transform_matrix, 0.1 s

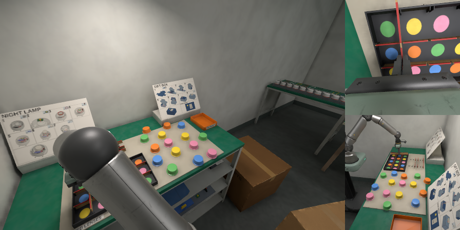R 553 240 75, 7 0 -100, -1 -100 0, 2. Base. Camera 9 103 708, 73 -45 -52, -52 -85 0
matrix: 0.997 -0.007 0.070 0.553 -0.007 -1.000 0.001 0.240 0.070 -0.001 -0.998 0.075; gripper: 0.002
base: 0.000 0.000 0.000

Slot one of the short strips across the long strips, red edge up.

matrix: 0.998 -0.006 0.070 0.553 -0.006 -1.000 0.001 0.239 0.070 -0.001 -0.998 0.071; gripper: 0.000
